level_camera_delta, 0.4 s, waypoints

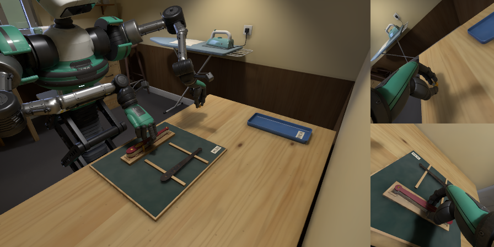R -145 456 631, -1 100 -1, 77 0 -64, 17, tips 15 31 124, 24 62 126, 7 63 125, -10 41 62, -21 39 56. L 59 421 855, 1 100 1, -51 2 -86, 11, tips 15 -33 124, 24 -59 125, 6 -59 125, -10 -41 61, -21 -40 56. Base. Camera 508, 0 52 85, 100 1 0

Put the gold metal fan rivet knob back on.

R500502501500500500485t501504500i500498499m500498499r500500500l501500500 L500500500500500500489t500496499i499502500m500501500r500500500l501500500 B500500500
